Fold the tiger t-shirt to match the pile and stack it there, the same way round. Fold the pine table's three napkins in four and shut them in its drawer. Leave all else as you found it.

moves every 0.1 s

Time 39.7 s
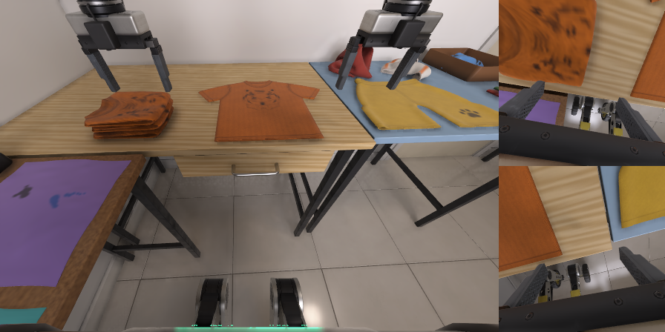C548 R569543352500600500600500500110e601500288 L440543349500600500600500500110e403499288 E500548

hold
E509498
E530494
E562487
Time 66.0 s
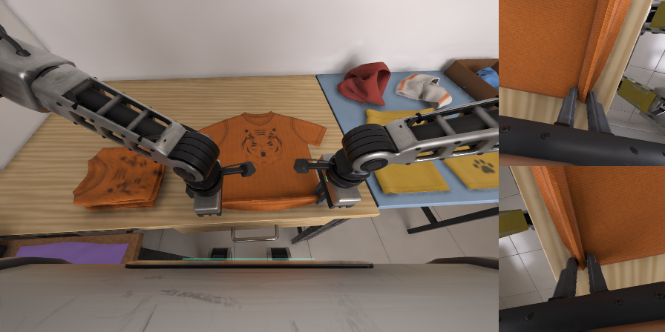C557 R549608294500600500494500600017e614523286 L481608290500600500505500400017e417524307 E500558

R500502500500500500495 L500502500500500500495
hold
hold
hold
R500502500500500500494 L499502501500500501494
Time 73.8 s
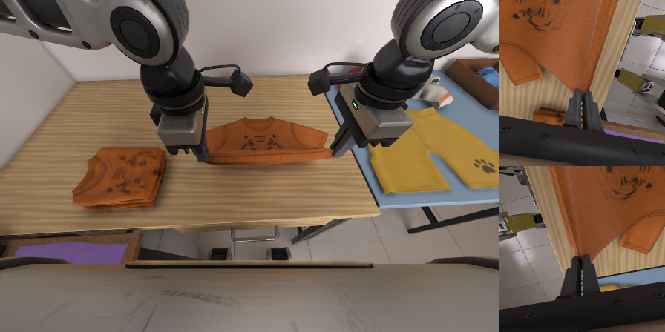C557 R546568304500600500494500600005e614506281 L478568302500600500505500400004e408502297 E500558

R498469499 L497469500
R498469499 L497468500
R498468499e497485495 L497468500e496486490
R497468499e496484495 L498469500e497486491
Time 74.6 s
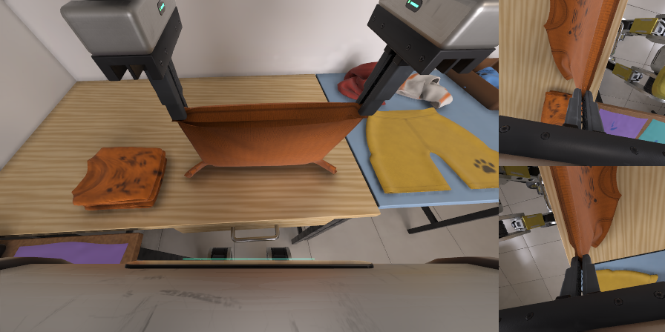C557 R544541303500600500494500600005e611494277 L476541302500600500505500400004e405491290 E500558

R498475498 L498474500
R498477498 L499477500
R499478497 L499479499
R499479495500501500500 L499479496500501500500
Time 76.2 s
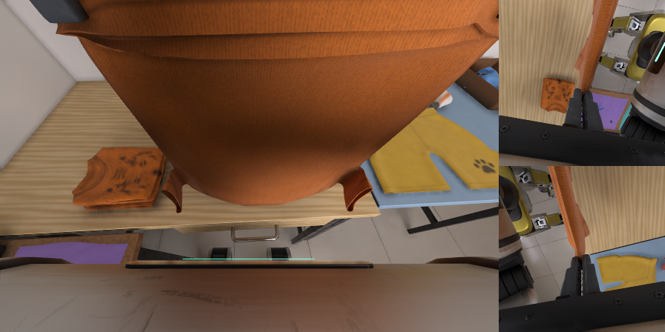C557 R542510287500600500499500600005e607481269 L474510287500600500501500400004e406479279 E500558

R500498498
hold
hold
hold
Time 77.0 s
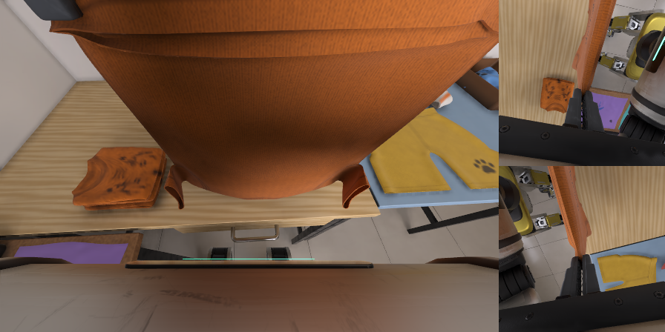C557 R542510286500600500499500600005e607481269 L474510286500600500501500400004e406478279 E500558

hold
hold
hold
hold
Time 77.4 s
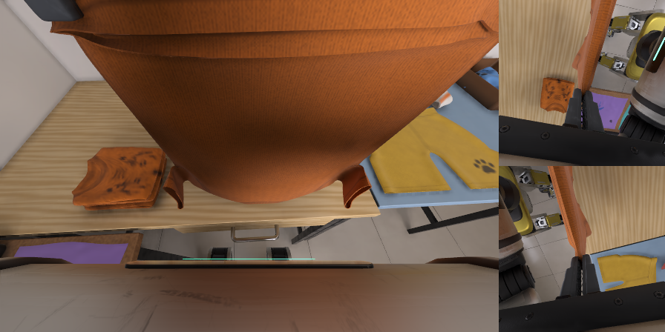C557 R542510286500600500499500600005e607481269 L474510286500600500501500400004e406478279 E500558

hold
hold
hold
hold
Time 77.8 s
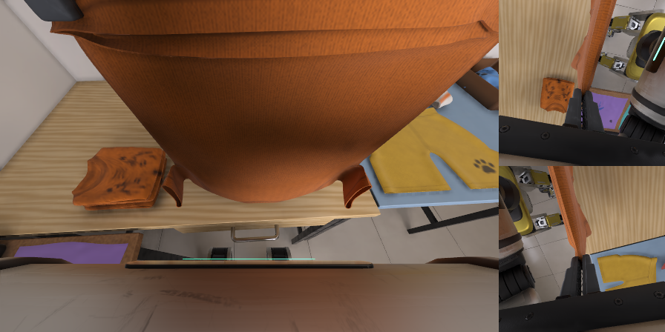C557 R542510286500600500499500600005e607481269 L474510286500600500501500400004e406478279 E500558

hold
hold
hold
hold
hold
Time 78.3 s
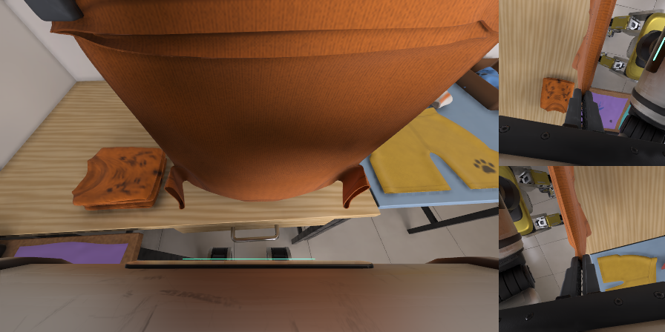C557 R542510286500600500499500600005e607481269 L474510286500600500501500400004e406478279 E500558

R500505501 L500505501
R500511501 L500511501
R500514503 L500514503
R500515504 L500515504
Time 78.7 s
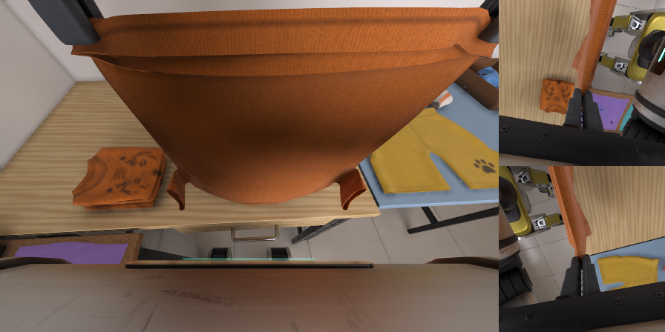C557 R542514287500600500499500600005e608483269 L474514287500600500501500400004e406480280 E500558

R500516505 L500516505
R500517506 L499517506
R500518510e502505503 L499518509e497506503
R500520513e501505504 L500520513e498507505
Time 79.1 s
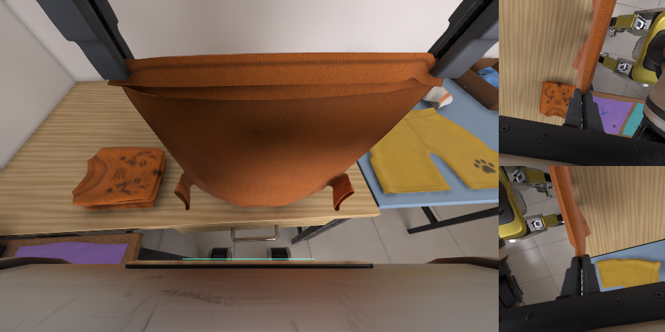C557 R542521290500600500499500600005e609485271 L474521290500600500501500400004e404483282 E500558

R500521518 L500521519e499509508
R500523523 L500522523
R500524526 L500524525
R500524526 L500525526
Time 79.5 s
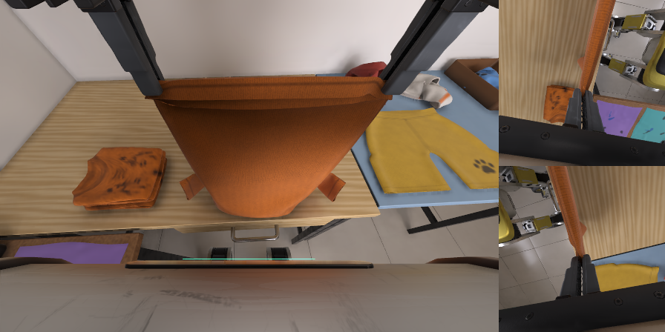C557 R542531299500600500499500600005e609489276 L474531299500600500501500400004e404488286 E500558

R500525526 L500526527
R500527527 L500527527
R500529529 L500528528
R500530530e494509513 L499529530e504513510
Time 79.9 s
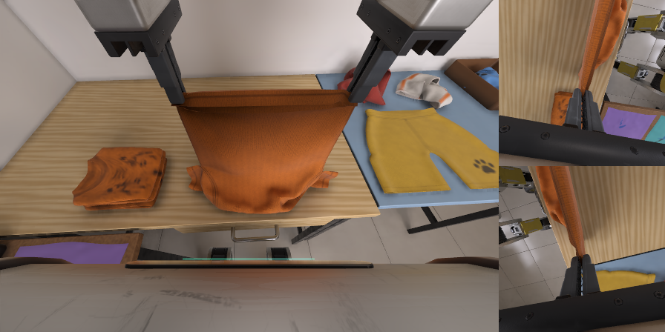C557 R542543311500600500499500600005e608495282 L474543311500600499501499400004e405495292 E500558

R500531531 L500531532e505513510
R500531533 L500532533
R500532534 L500533533
R499533534 L499533534
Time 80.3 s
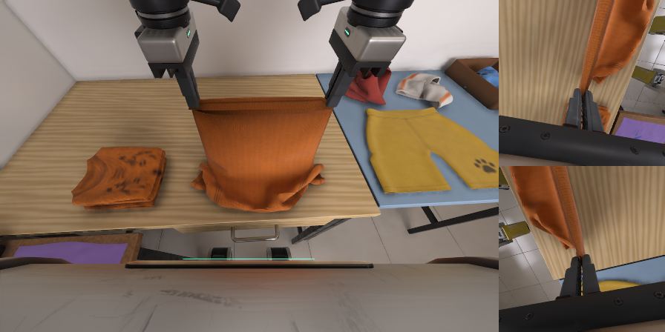C557 R542557326500600499499501600005e604499289 L474557325500600499501499400004e408501297 E500558

R499533533 L499532534
R500533534e486512517 L500532533
R500532533 L500532533
R500531532 L500532532
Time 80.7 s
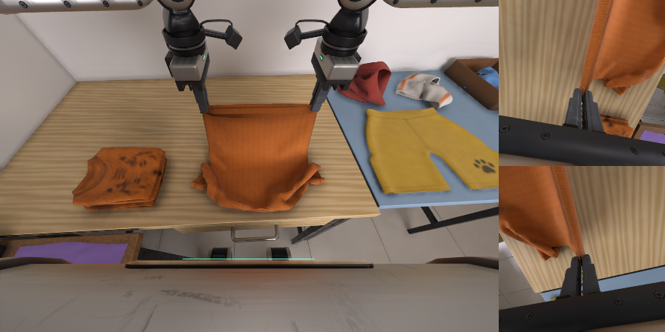C557 R542572340500600499499501600005e598506297 L474572340500600499501499400004e413510303 E500558

R500531531 L500531531e516515511
R500529530 L500529530
R499527528 L500527528
R499526526 L500526525
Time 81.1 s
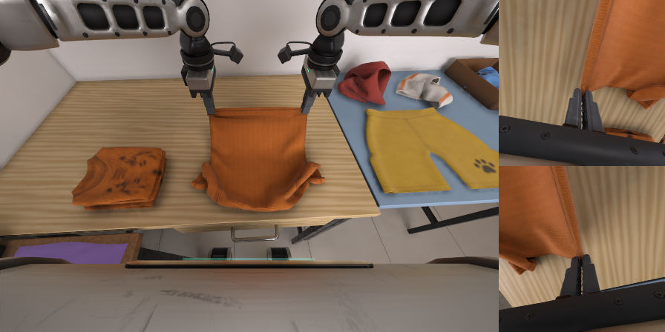C557 R542585353500600499499501600005e591514303 L474585353500600499501499400004e420517307 E500558

R500524524 L500524524
R500523522 L500523523
R499522521 L500522521
R500521520e482514508 L500521520
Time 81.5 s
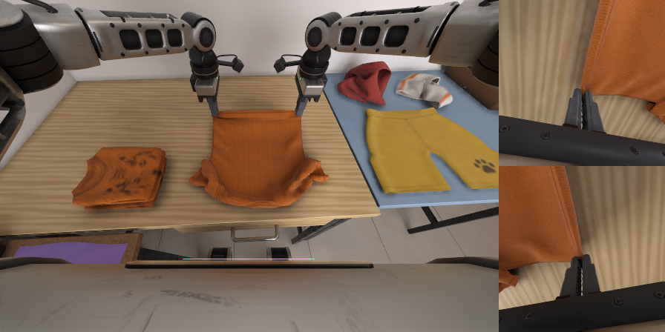C557 R542595363500600499499501600005e584522307 L474595363500600499501499400004e427525310 E500558

R500520519e481512507 L500520519
R500519518 L500520517
R500519517 L500519516
R499516515 L500516516
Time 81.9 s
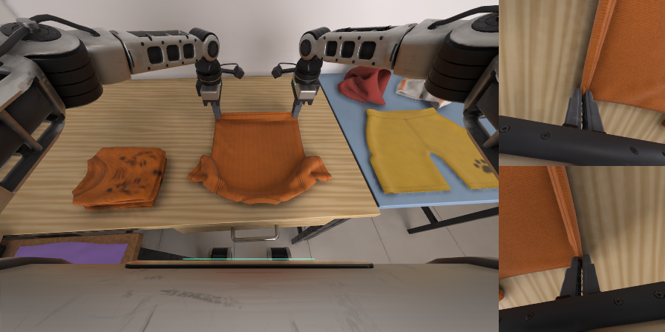C557 R542604371500600500499500600005e575529310 L474604371500600499501499400004e436532312 E500558

R500510509 L500510510
hold
hold
hold
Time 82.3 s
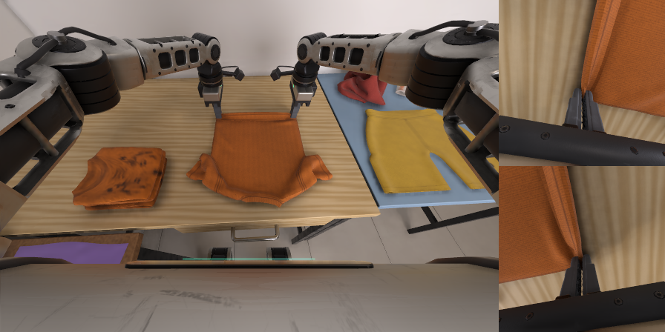C557 R542606373500600500499500600005e572531311 L474606373500600500501500400004e439534312 E500558

R500500503502500499500 L500500503502500500500
R500500505504500500500 L500500505504500500500
R500500505504500500500 L500500505504500501500
R500500506504501500500 L500500506504500501500
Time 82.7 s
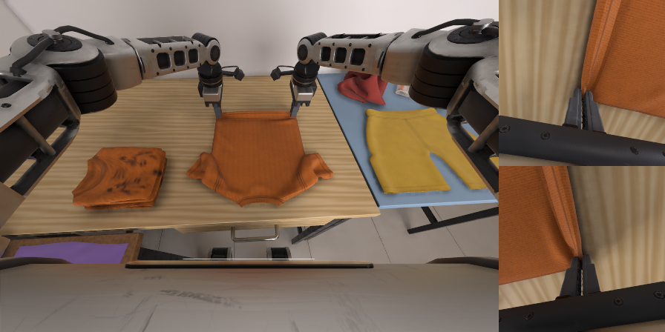C557 R542606375500600504499496600005e573531311 L474606375500600504501504400004e438534312 E500558

R500500507504500500500 L500500507504500500500
R500500507504500500509 L499500507504500500509
R500500507504500500500 L500499508504500500500
R500499508505500500513 L500499508505500500514
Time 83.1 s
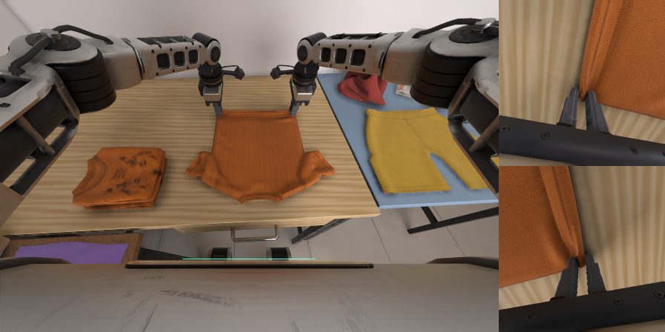C557 R542606378500599510500490599014e573531311 L474606378500600510500510400013e438534312 E500558

R500498509505500500500 L500498509506500500500
R500498509505500500513 L500498509506500500514e498495500
R499498510506500500500 L500498510505500500500
R500498510506500500500 L500498510505500500500
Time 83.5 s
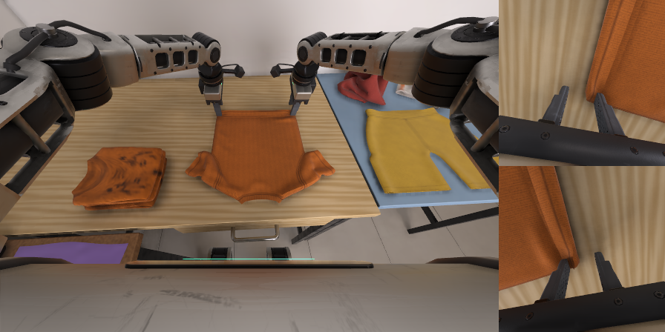C557 R542605382500598518500482598040e574530311 L474605382500598518500518402040e438532312 E500558

R500498511506500500500 L500498510505500500500
R500498511505500500504 L500498511506500500504
R500498512505500500500 L500498512506500500500
R500498511506500500500 L500499511505500500500
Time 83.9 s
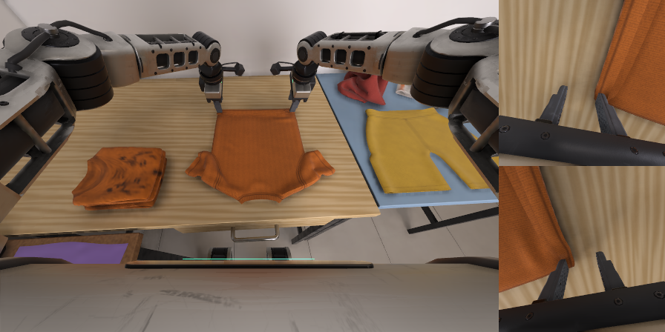C557 R542604387500597526500474597044e573531311 L474604387500596526501526404044e438532312 E500558

R499499507 L500499507503500500500
hold
hold
hold
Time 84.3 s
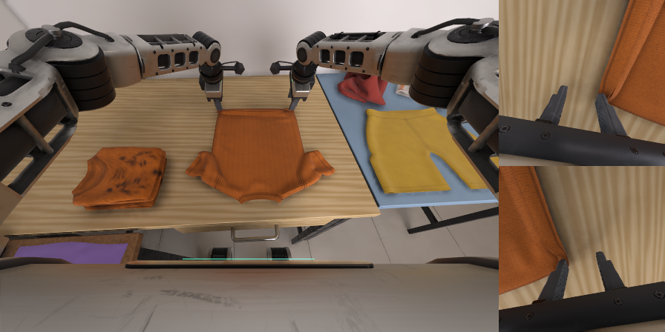C557 R542604389500596529500471596044e573531311 L474604388500596529500529404044e439533312 E500558

R501497505502500500500 L500497505502500500500
R501494510504500500500 L500494510504500500500
R500492511505500500500 L500492510505500500500
R499491508504500500500e499493500 L500491508505500500500
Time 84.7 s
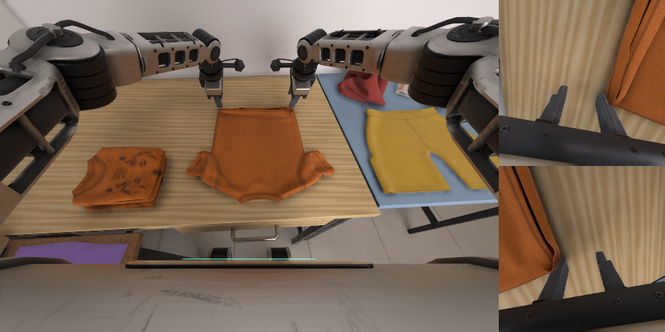C557 R542602392500594534500466594044e572530311 L474602391500594533500533406044e439532312 E500558

R500489504 L500489504
R500487501501500500500 L500488501
R501486500 L500486500
R500486500 L500486500
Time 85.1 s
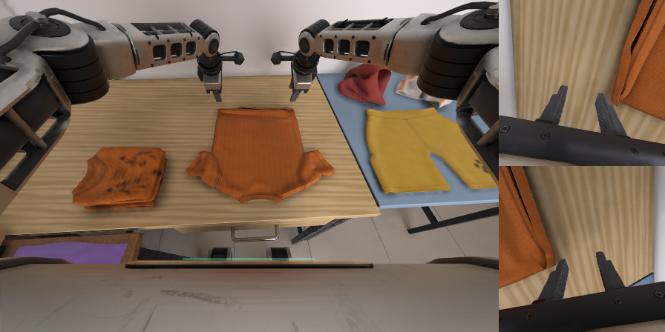C557 R542596393500593536500464593044e573527311 L474596393500593536501536407044e438529312 E500558

R499491500 L500491500
hold
R500500500
hold
hold
L500500500
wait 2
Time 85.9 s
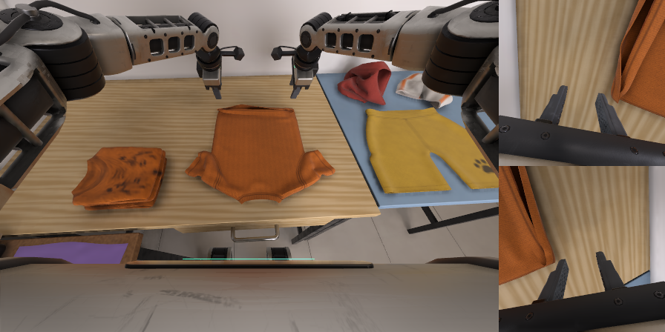C557 R542594393500593536500464593044e573525311 L474594393500593536501536407044e438528312 E500558

hold
hold
hold
hold
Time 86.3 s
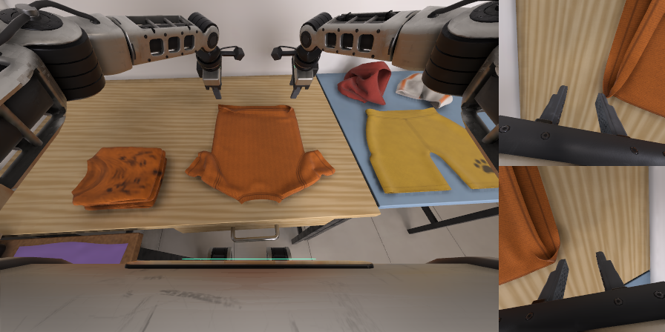C557 R542594393500593536500464593044e573525311 L474594393500593536501536407044e438528312 E500558

hold
hold
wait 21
R493500489501500500500 L510501490501500500500e495493500
R487501479502500500500 L521502479502500500500e493489499
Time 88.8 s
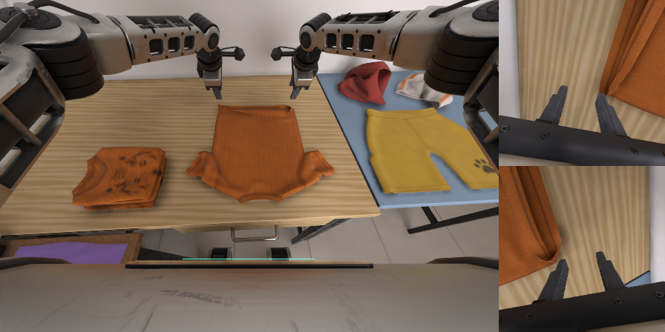C557 R541595391500593536500464593044e575524310 L475595391500593536501536407044e437527312 E500558

R487503477502500500500 L523503476502500500500e495489499
R488505480502500500500 L519504480502500500500
R492506484502500500500 L513506484502500500500
R494508487502500500500 L509507487502500500500
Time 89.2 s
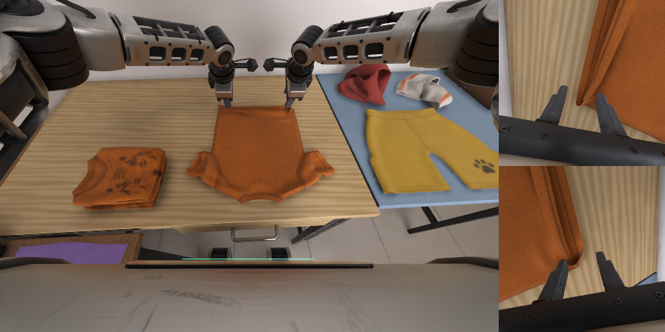C557 R535596382500592540500460592044e579521309 L484596382500592540501540408044e435524312 E500558

R498511490 L504512490
R499515492 L501515492
R500516494e500504500 L500516494
R500514496e499503500 L500513496
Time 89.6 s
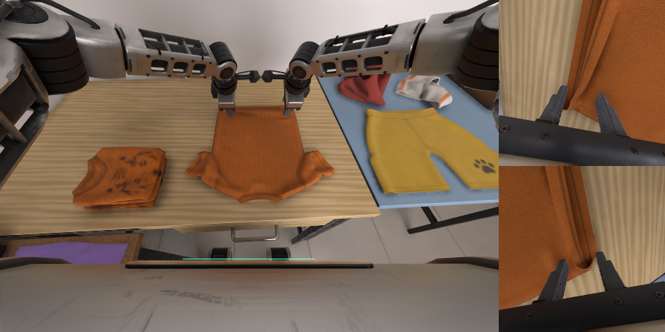C557 R535602379500591541500459591044e580522309 L485602378499591540501540409044e434526312 E500558

R499508501 L500509501
R500504505 L500504506
R500501509 L500501510
R500500512 L500500512
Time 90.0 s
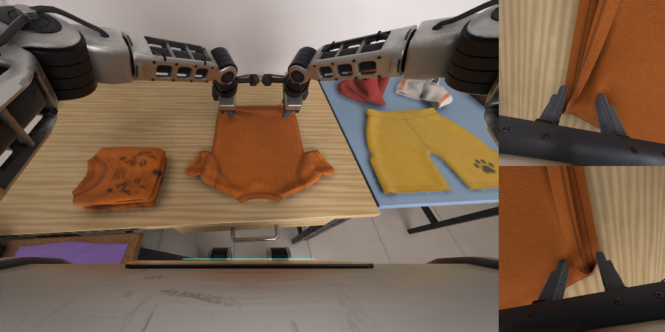C557 R535604381500591540500460591044e579524309 L485604380500591540500540409044e436528312 E500558

R500500513501500500500 L500500512501500500500
R500500512 L500500511
R500500512501500500500 L500500512501500500500
R500500512502500500500 L500500513502500500500
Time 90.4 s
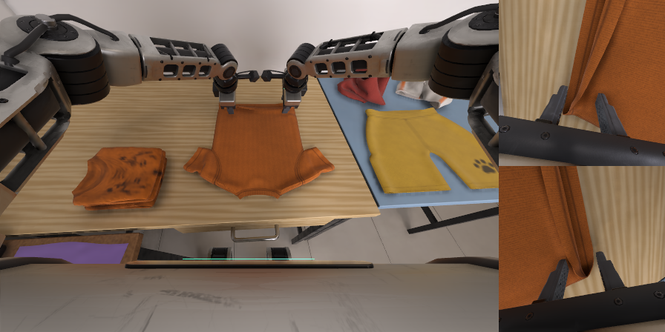C557 R535604386500591541500459591044e575527310 L485604386500591541500541409044e439530312 E500558

R500500512 L500500512
R500500511 L500500511
R500500510501500500500 L501500511501500500500
R500499509502500500500 L500499510502500500500
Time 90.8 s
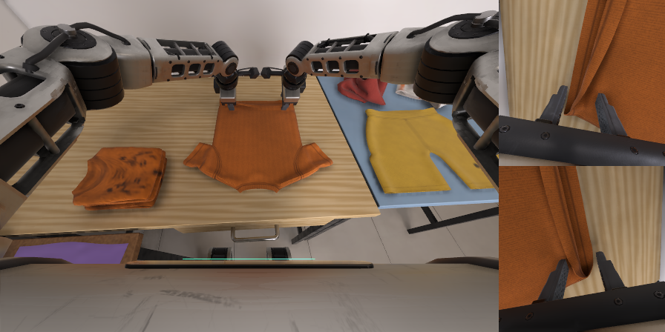C557 R535604391500590543500457590044e572529311 L485604391500590543500543410044e443533313 E500558

R500496509 L500496508
R500491508 L500492507501500500500
R500486506501500500500 L500487507502500500500
R500484505502500500500 L500484505
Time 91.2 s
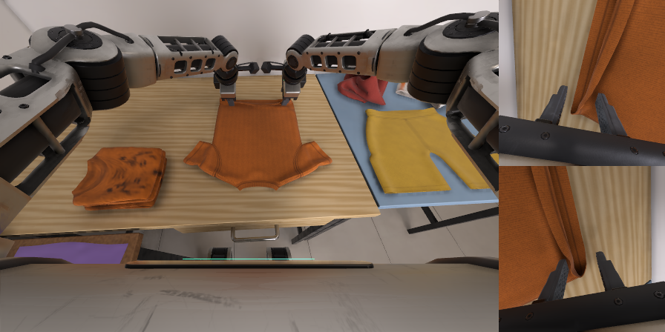C557 R535601394500590544500456590044e571529311 L485601394500589545500545411044e445532313 E500558

R500490503 L500489503
hold
hold
hold
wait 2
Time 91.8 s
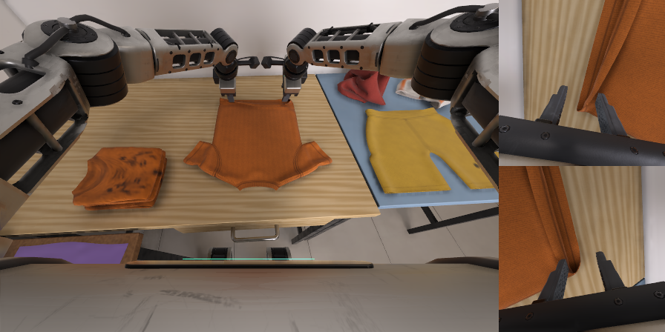C557 R535598395500589546500454589044e571528311 L485598395500589545500545411044e445531313 E500558

R501499498 L500494493498494497505
R502498495e505493499 L500488486496487494510e491485501
R504498494e506492499 L501486483495484493500
R504499494499500500500 L503489481494484493506
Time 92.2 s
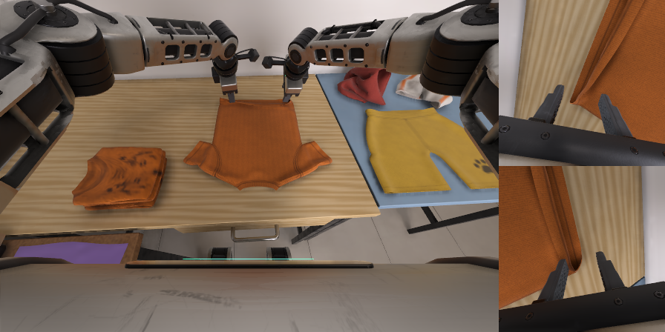C557 R536598393500589546500454589044e573525311 L485594390499591541517540410054e442526313 E500558

R503500495 L504492479494485493500
R502499496 L505495477495485494506
R503499496 L505498474495484495500
R503500496499500500500 L507500470494483496507
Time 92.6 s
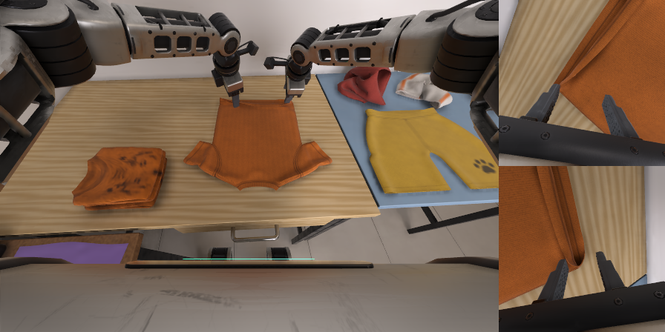C557 R537597391500589545500455589044e575524310 L487592380499594534542531415066e438523312 E500558

R502501497 L509501467494482496500
R501500497 L511501463495482496506e496491499
R502499498 L513502459495482496500e498489499
R502499498 L514503457494482496507
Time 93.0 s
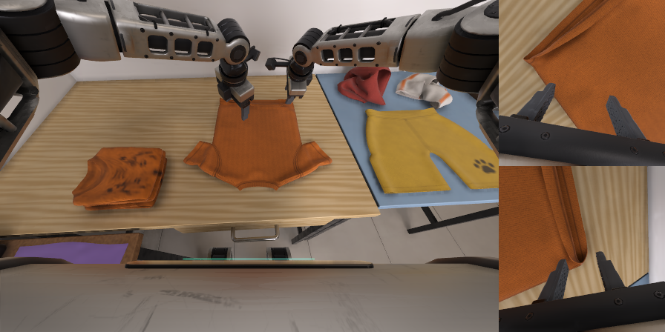C557 R538597390500590544500456590044e577524310 L492592363497597526565521427079e435519312 E500558

L515503456494482496500
R501501499 L516503455495482496507
L517503456495482497500
R501501499 L517503457494481497506e505497500
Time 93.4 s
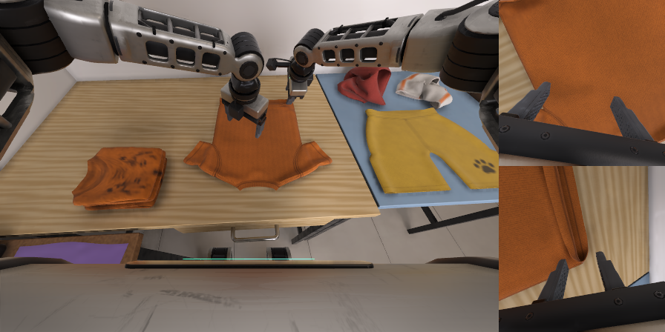C557 R538597390500590544500456590044e577524310 L499594344496598517583513446093e436518312 E500558

L515504458494481496500e505497500
R500501500 L514504460494482496507
R500501500 L512504464494482496500
R500502500 L510506468495482496500
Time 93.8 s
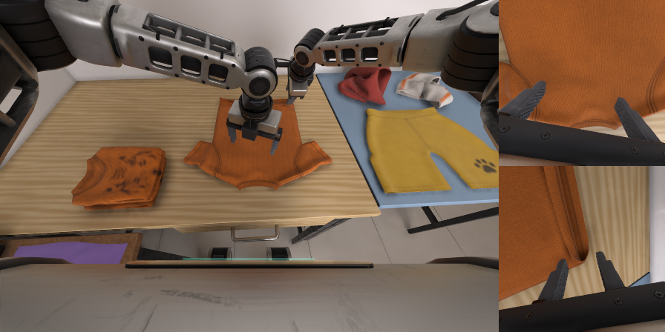C557 R538597389500590544500456590044e577523310 L505595327498600508596504471106e438517312 E500558

R500503500 L508511472496484497500
R500504500 L506516475496486499504
R500505500 L504520479496486500500
R500506500 L503520484496487500500e507509501
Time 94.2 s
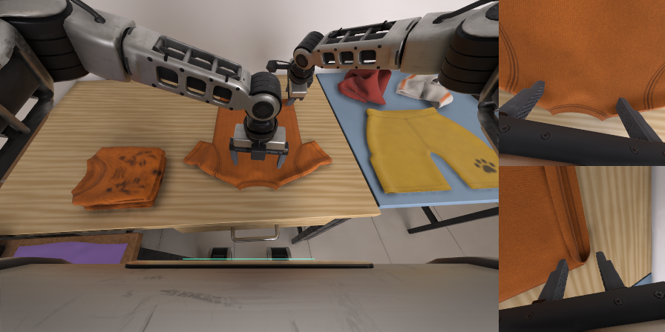C557 R538599389500590544500456590044e577524310 L507601316500600502600501494110e440522312 E500558

R500507500 L502517491e505508501
R500508500 L501511497500498500500e502507501
R500508500 L500508499e500506500
R500510499 L500507500e499502500
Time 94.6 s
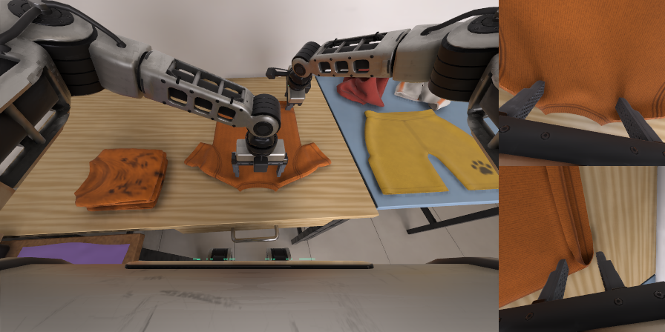C557 R538604389500590544500456590044e576527310 L508608313500600500600500501110e441526313 E500558

L500503500
hold
hold
L500501500499500500500
